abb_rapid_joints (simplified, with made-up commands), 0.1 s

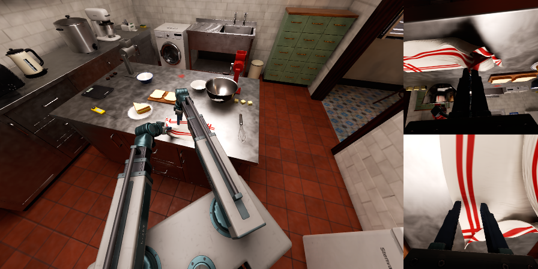R joints 9 105 110 8 -83 -52, 690 -233 15, 14 13 -98, -68 74 0, 36. L joints -23 33 36 22 -48 -31, 602 -132 83, 50 -52 -69, 71 70 0, 3. Torso joints 658. Camera 24 -37 703, 55 -31 -78, -49 -87 0
T_ROB_R: MoveAbsJ [8.7,104.6,110.0,8.5,-83.1,-52.0], v10, fine, tool0;
T_ROB_R: g_MoveTo 35.6;
T_ROB_L: MoveAbsJ [-22.6,33.3,35.6,22.1,-48.4,-31.2], v10, fine, tool0;
T_ROB_L: g_MoveTo 2.6;
Set_torso [658.1];

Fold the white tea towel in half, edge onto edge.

T_ROB_R: MoveAbsJ [10.7,118.1,123.5,8.9,-83.5,-51.8], v600, fine, tool0;
T_ROB_R: g_MoveTo 35.9;
T_ROB_L: MoveAbsJ [-22.3,35.9,38.2,22.3,-48.7,-31.6], v150, fine, tool0;
T_ROB_L: g_MoveTo 5.6;
Set_torso [657.2];
